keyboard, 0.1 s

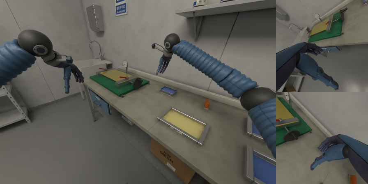R 160 237 736, -31 95 1, 42 13 90, 60, tips 15 1 143, 23 77 142, 6 76 142, -10 77 137. L -347 236 489, 0 100 0, 1 0 -100, 116, tips 15 27 139, 23 -111 142, 6 -111 142, -10 -112 137. Camera 489, 0 49 87, 100 0 0

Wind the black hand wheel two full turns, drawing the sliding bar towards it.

R> a14 f6 w17 e2 j2 x4 thumb 0 1 -1
